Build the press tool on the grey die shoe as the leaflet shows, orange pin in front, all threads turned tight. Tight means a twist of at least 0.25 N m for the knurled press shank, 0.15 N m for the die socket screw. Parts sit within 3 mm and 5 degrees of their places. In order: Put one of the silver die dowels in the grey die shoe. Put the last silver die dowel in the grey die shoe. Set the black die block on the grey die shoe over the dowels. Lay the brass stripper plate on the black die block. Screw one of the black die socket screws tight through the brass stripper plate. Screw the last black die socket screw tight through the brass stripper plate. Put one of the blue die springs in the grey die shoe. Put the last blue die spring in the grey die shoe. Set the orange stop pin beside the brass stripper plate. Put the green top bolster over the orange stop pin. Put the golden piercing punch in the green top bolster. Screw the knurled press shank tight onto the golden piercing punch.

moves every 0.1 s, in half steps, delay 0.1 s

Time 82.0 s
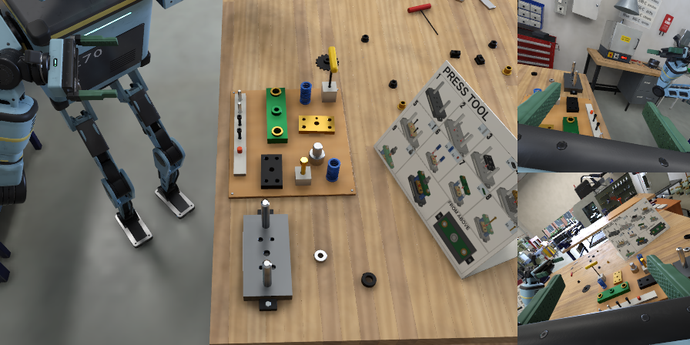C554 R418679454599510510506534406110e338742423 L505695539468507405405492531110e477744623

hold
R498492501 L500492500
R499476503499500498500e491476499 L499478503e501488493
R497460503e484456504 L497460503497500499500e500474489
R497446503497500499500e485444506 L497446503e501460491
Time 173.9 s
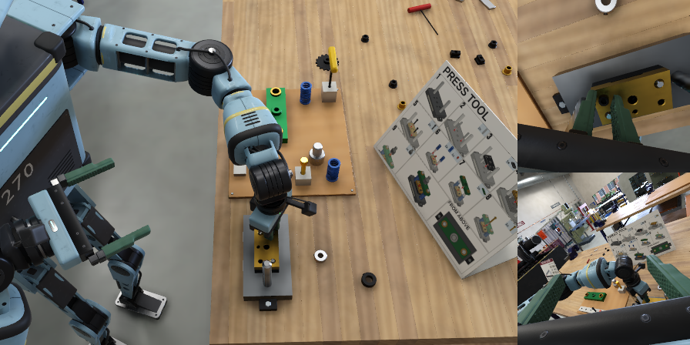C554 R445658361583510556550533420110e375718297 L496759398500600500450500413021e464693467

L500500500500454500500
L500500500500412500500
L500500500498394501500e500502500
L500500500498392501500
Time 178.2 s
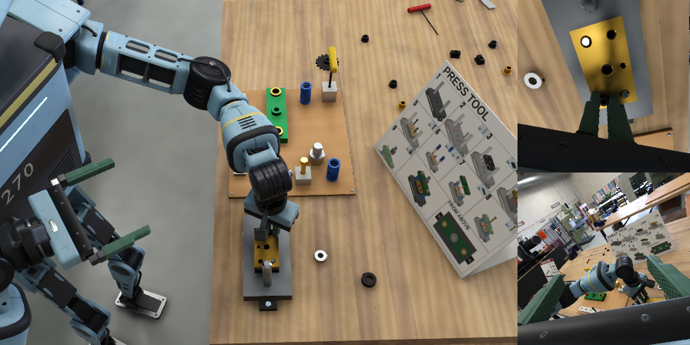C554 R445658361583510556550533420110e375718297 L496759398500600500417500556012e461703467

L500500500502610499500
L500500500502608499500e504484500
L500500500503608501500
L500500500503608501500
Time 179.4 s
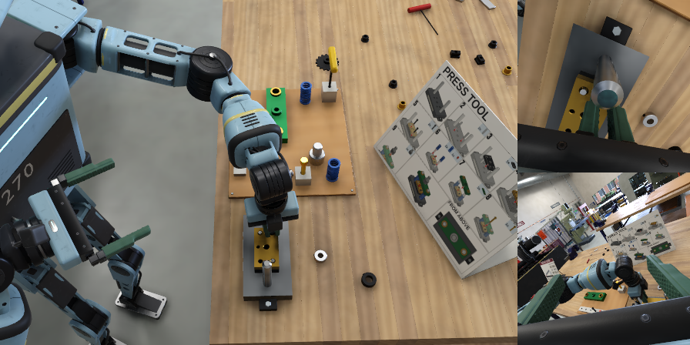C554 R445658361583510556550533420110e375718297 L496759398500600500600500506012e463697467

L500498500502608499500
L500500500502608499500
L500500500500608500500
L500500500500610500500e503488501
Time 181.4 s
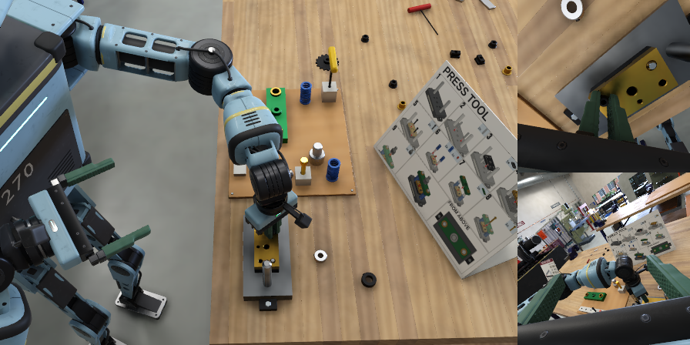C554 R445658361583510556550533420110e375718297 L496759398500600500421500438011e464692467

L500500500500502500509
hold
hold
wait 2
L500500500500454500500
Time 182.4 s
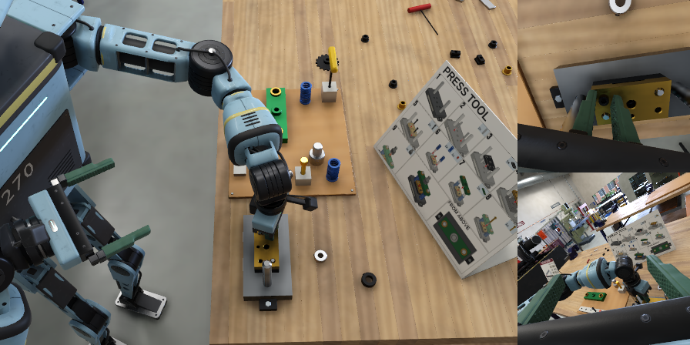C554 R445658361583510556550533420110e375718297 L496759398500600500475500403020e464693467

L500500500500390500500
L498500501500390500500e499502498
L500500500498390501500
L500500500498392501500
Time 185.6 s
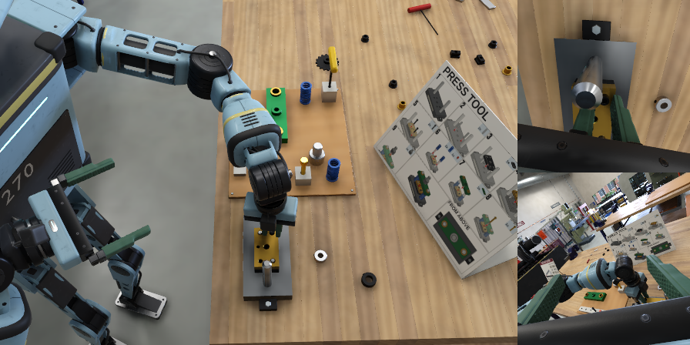C554 R445658361583510556550533420110e375718297 L496759398500600500599500488020e463696467

L499440503500486500500
L496426506500480500500
L495418519500472500500
L492424533501466502512e506462536
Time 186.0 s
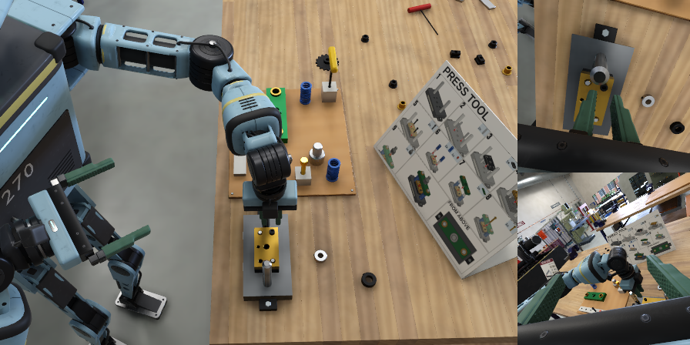C554 R444658361583510556550533420110e375718297 L496745399501600500600499502020e464691469

L487434548499464503500
L484446561500464500500
L481462575500464500500
L479474580500464500500
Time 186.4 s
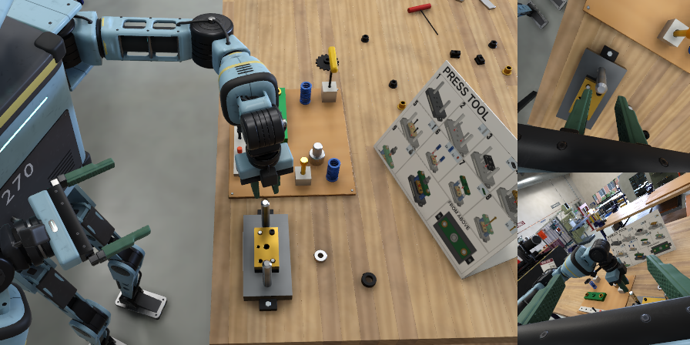C554 R445658361582510556550533420110e375718297 L493731410501600500596499529032e465684480

L477486583499464503500
L478496584501464502500
L478506584501464502500
L478512584501464502500e470500581
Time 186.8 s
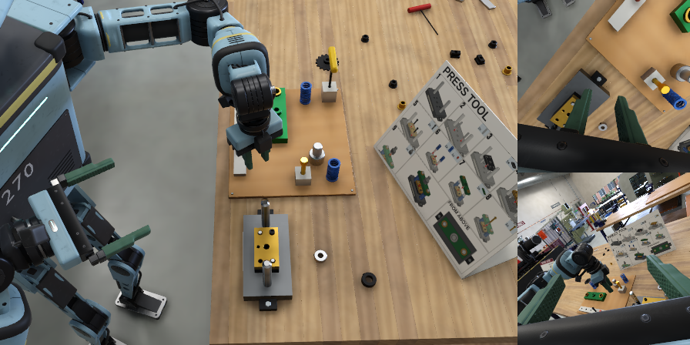C554 R445658361582510556550533420110e375718297 L488729429501600500584500554032e462684498

L477516583500464500500e466498581
L479520582500464500500
L479526582501464502500
L480528579498464501500
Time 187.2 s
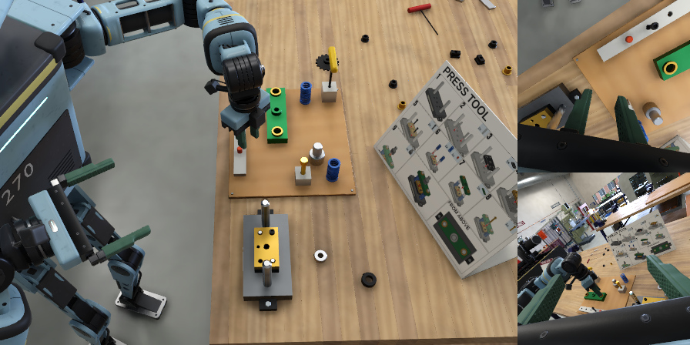C554 R445658361582510556550533420110e375718297 L483733447500600500566500576032e454685516

L480534577498464501500
L480538577501464502500
L480542573501464502500
L483548570500464500500
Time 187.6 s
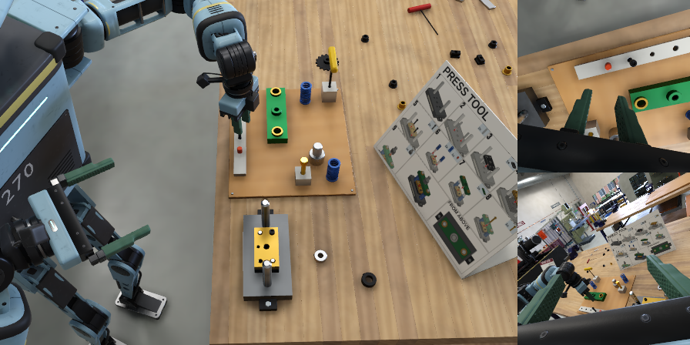C554 R444658361582510556550533420110e375718297 L478740464500600500542500591032e443685531

L486554562500466500500
L487556548500470500500
L493548531500476500500
L497536514500486500500
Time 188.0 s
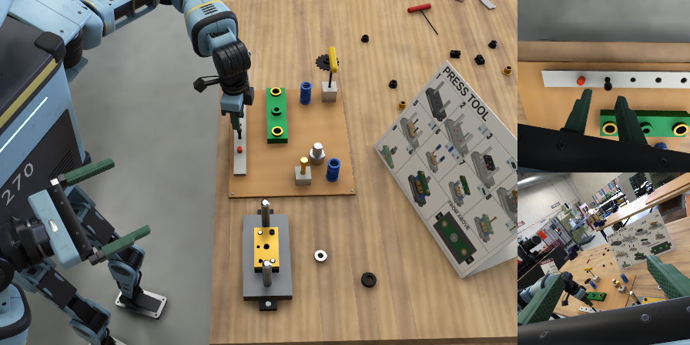C554 R444658361582510556550533420110e375718297 L475752476500600500519500598032e433685540

L500520504500494500500
L500506500
hold
hold
L500512500
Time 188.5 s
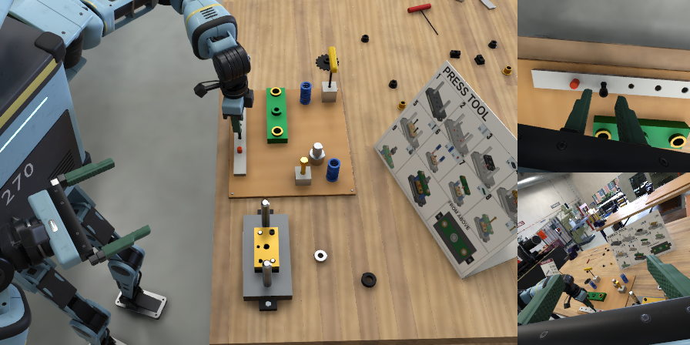C554 R444658361583510556550533420110e375718297 L474755477500600500514500599032e432686541

L502524499
L502528499
L500526500
L498516501
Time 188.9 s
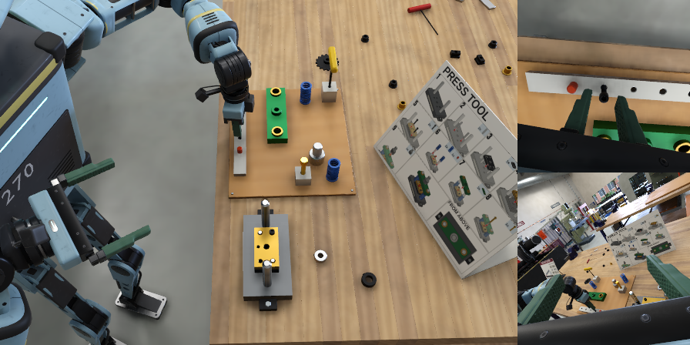C554 R445658361583510556550533420110e375718297 L475760477500600500514500599032e433687540

hold
hold
L502500499500500500468
hold
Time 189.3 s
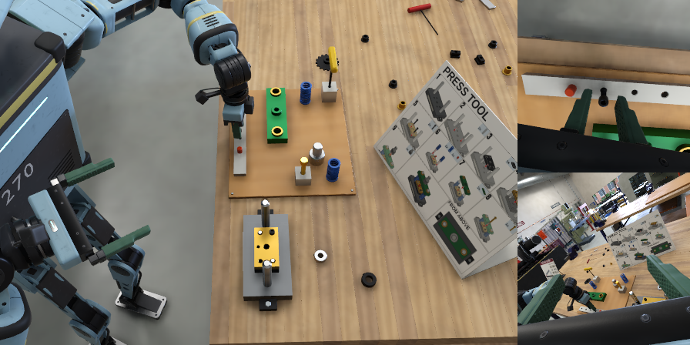C554 R444658361583510556550533420110e375718297 L474762477500600500514500599032e433688540

hold
hold
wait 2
L500482500500498500500
L500464496500496500500
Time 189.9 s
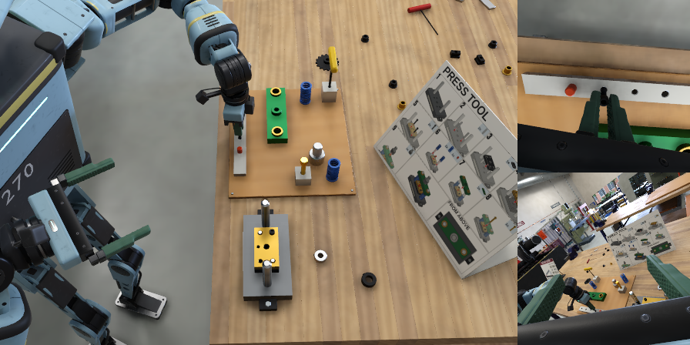C554 R445658361583510556550533420110e375718297 L475762477500600500514500599012e433688540

L502452480500486500500
L505446459500474500500e526492479
L507450439500466500500
L509458427500464500500
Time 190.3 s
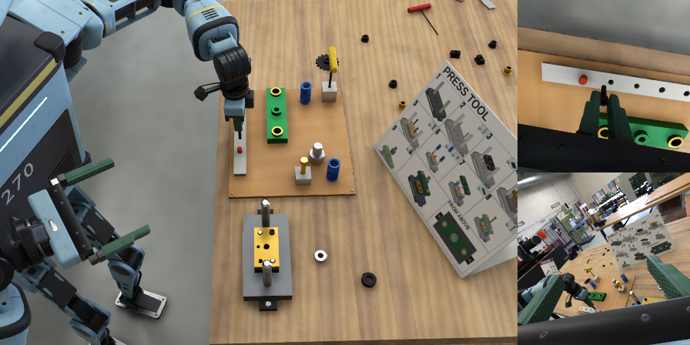C554 R444658361583510556550533420110e375718297 L475752473500600500503500600012e435686538

L511468420500466500500
L512470417498466501500
L512476417498464501500
L511478416500464500500
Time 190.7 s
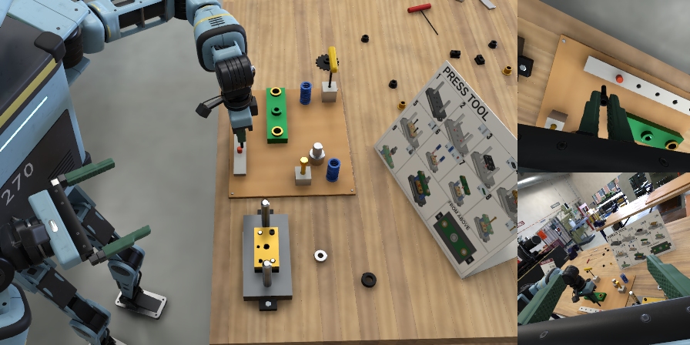C554 R445658361583510556550533420110e375718297 L478744456500600500476500597012e447688526

L510480414499464498500
L510484414499464498500e539500426
L512486413500464500500
L513486415498466501500
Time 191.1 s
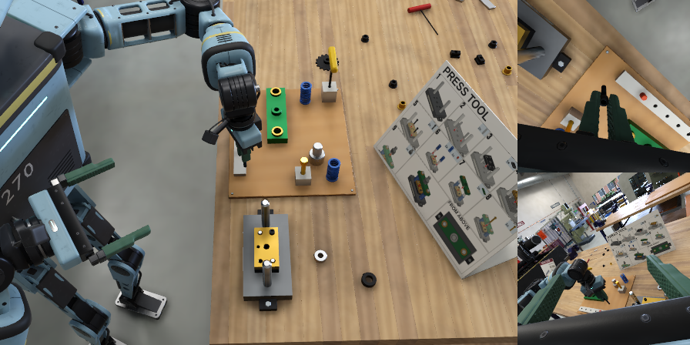C554 R445658361583510556550533420110e375718297 L480740437500600500450500587012e457690510

L513490415497466499500
L511492416499464498500
L510494414500464500500
L512494413500466500500
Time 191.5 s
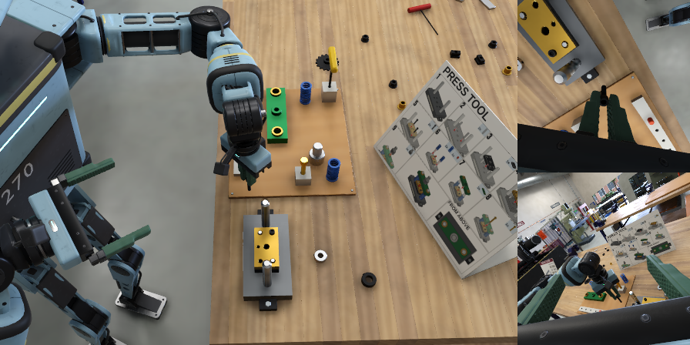C554 R445658361583510556550533420110e375718297 L483737418500600500429500570012e463690492

L512498413499466498500e508494415
L512502413497464499500e504492414
L512506413497464499500
L513510415499466498500
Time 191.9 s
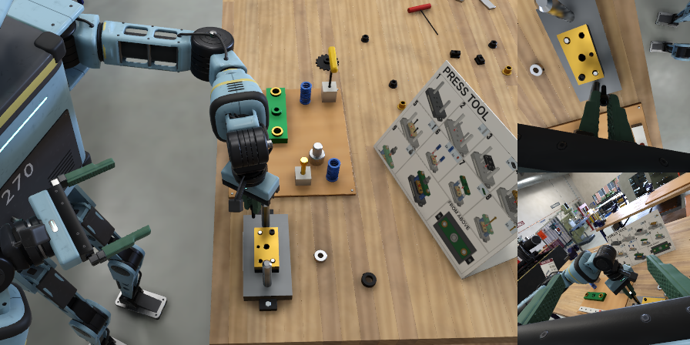C554 R445658361583510556550533420110e375718297 L486737399500600500413499549012e465689473

L510522423499468498500
L508532434499470498500
L507536458499476498500
L505532481497486499500
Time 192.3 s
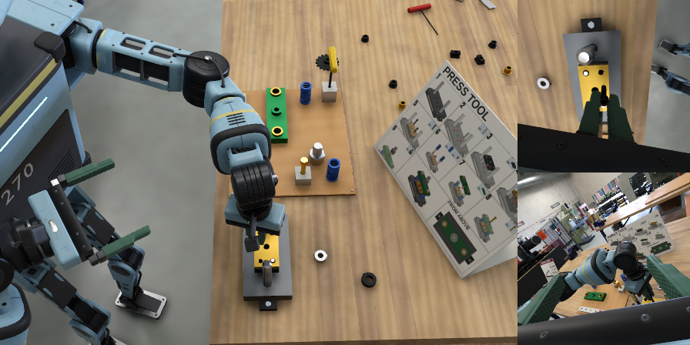C554 R445658361583510556550533420110e375718297 L488742382500600501403500525012e462691454

L503522497498494501500
hold
hold
hold
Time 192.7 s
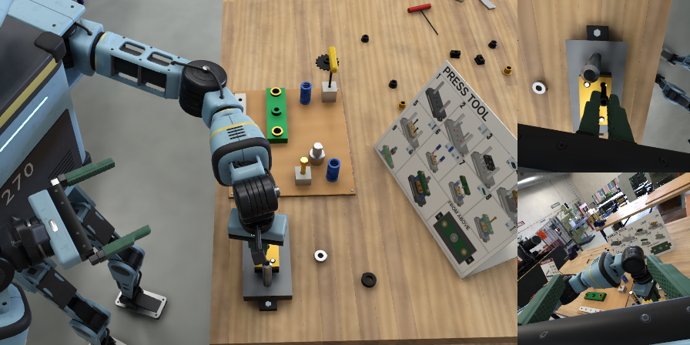C554 R445658361583510556550533420110e375718297 L489746379500600500402500518012e461693451

L500508500
L501516502
L501516502
L501514502
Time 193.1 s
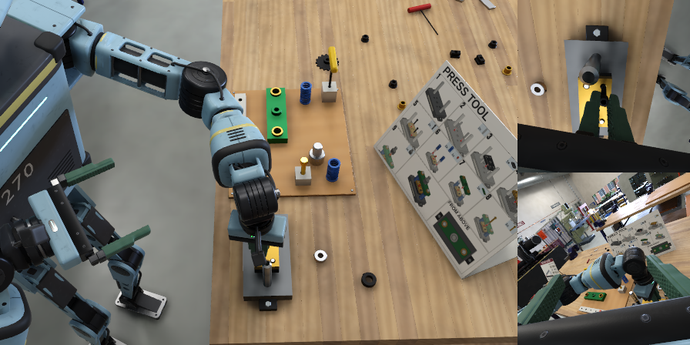C554 R445658361583510556550533420110e375718297 L489748379500600500402500519012e461694451

L500512500
L500512500
hold
L500502500
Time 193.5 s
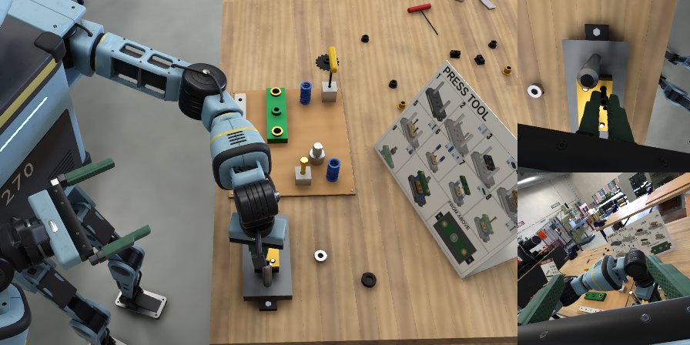C554 R445658361583510556550533420110e375718297 L489751380500600500402500519012e460695451

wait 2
L500510500
L500522500
L500528500
L500526500
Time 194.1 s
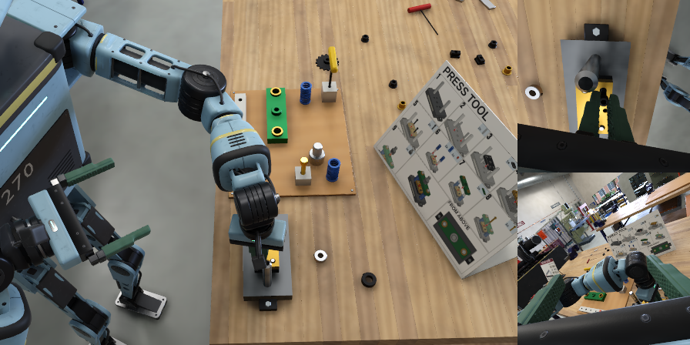C554 R445658361583510556550533420110e375718297 L489753380500600500402500519012e460696451

L500520500
L500514500
hold
hold
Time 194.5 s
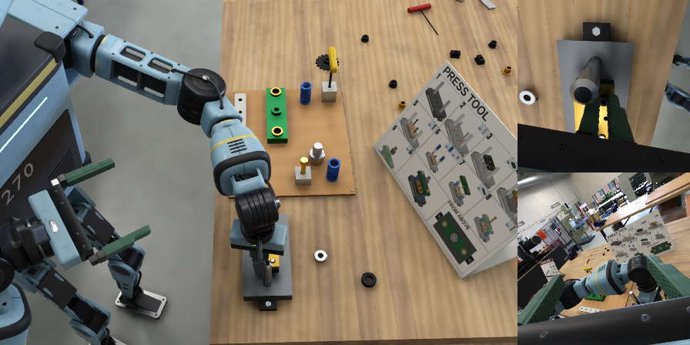C554 R445658361583510556550533420110e375718297 L489758379500600499402500519012e459699451

L498502501502544499500e502490499
L498502501502588499500
L498502501503604501500
L498502501503606501500
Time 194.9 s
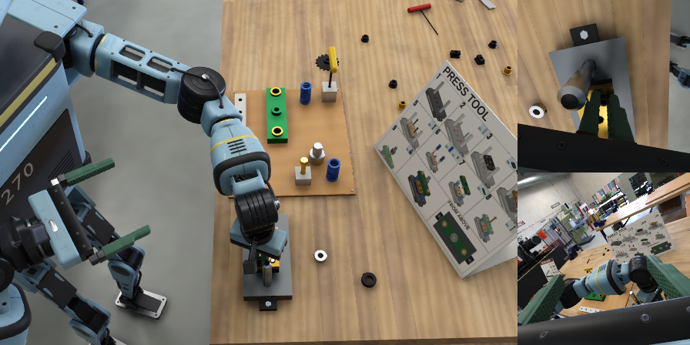C554 R445658361583510556550533420110e375718297 L489758379500600500413500549012e459697451

L498502501502606499500e504490500
L498502501502604499500
L498502501503604501500
L498502501503604501500
